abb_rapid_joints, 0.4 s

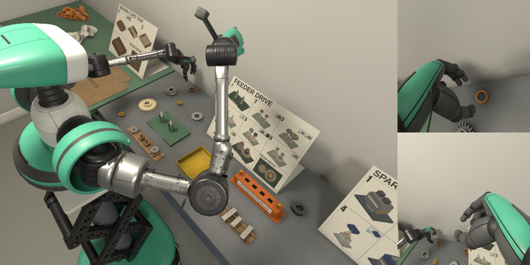R joints 76 57 -28 109 -94 70 -117, 493 -157 516, 17 77 -62, 98 -5 20, 10, tips 15 29 124, 15 64 125, 6 44 74, -10 41 66, -21 39 59. L joints 66 31 -60 70 34 -71 57, 672 218 107, 5 -5 -100, -93 -36 -3, 49, tips 15 -15 124, 24 -79 125, 6 -79 126, -10 -41 66, -22 -39 59. Torso joints 320. Base. Camera -29 -687 938, 43 51 -75, 76 -65 0
T_ROB_R: MoveAbsJ [76.3,56.8,-28.0,108.9,-93.9,70.4,-116.9], vmax, fine, tool0;
T_ROB_R: g_MoveTo 9.6;
T_ROB_R: Set_thumb [15.1,29.3,124.2];
T_ROB_R: Set_index [15.1,64.0,125.3];
T_ROB_R: Set_middle [6.3,43.8,74.5];
T_ROB_R: Set_ring [-9.7,40.6,66.1];
T_ROB_R: Set_little [-21.3,38.5,59.3];
T_ROB_L: MoveAbsJ [66.3,31.5,-59.8,70.4,33.8,-70.6,57.4], vmax, fine, tool0;
T_ROB_L: g_MoveTo 49.1;
T_ROB_L: Set_thumb [14.7,-14.9,124.1];
T_ROB_L: Set_index [23.5,-79.3,125.4];
T_ROB_L: Set_middle [6.1,-78.9,125.5];
T_ROB_L: Set_ring [-9.7,-40.6,66.0];
T_ROB_L: Set_little [-21.5,-39.1,59.5];
Set_torso [320.2];
Set_base [0.0,0.0,0.0];

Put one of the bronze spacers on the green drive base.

T_ROB_R: MoveAbsJ [76.3,56.8,-28.0,109.0,-93.9,70.5,-116.9], vmax, fine, tool0;
T_ROB_R: g_MoveTo 9.5;
T_ROB_R: Set_thumb [15.2,29.4,124.2];
T_ROB_R: Set_index [15.6,64.3,125.2];
T_ROB_R: Set_middle [6.2,43.7,74.5];
T_ROB_R: Set_ring [-9.7,40.7,66.2];
T_ROB_R: Set_little [-21.1,38.5,58.7];
T_ROB_L: MoveAbsJ [66.2,24.2,-62.3,56.6,32.3,-63.6,53.1], vmax, fine, tool0;
T_ROB_L: Set_thumb [14.6,-14.7,124.1];
T_ROB_L: Set_index [23.3,-79.0,124.7];
T_ROB_L: Set_middle [6.8,-78.9,124.9];
T_ROB_L: Set_ring [-9.7,-40.9,66.0];
T_ROB_L: Set_little [-21.4,-39.2,59.5];
Set_base [0.0,-0.1,0.0];
